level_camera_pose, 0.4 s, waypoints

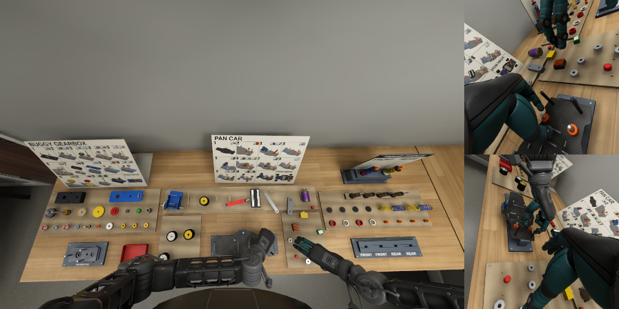R 313 778 -133, -1 100 1, -82 -1 57, 96, tips 15 -12 123, 21 106 124, 4 106 125, -13 107 122. L 143 842 -85, 1 100 -1, -65 0 -76, 18, tips 15 -23 124, 15 -69 125, 7 -44 72, -10 -41 64. Base. Head 0 69. Camera 887, 0 93 36, 100 0 0
R578694217499600501418499557096t500500500i500500500m500500500r500500500 L536711229501600499435500424018t500500500i500500500m500500500r500500500 B500500500 E500500

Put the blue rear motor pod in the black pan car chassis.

L535705228501600499435500424013t500496500i500502500m500500501 E499500
